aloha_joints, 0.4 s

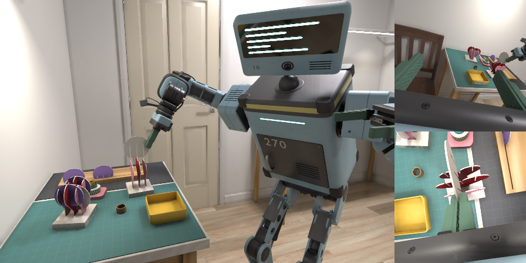R joints -11 121 48 121 -99 73 81, 522 -342 979, 45 -19 -87, -38 -92 0, 1. L joints 36 48 38 144 -87 61 6, 410 286 1117, 74 -67 -7, -66 -74 10, 110. Torso joints 346. Base. Camera 992 418 1205, -67 -71 -20, -72 69 -1
[0.620, 0.844, 0.665, 2.510, -1.512, 1.069, 0.098, 1.00, -0.190, 2.116, 0.837, 2.114, -1.730, 1.277, 1.416, 0.01, 0.346, 0.000, 0.000, 0.000]

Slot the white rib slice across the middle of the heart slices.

[0.620, 0.844, 0.665, 2.510, -1.512, 1.069, 0.098, 1.00, -0.234, 2.101, 0.799, 2.142, -1.805, 1.231, 1.451, 0.00, 0.346, 0.000, 0.000, 0.000]
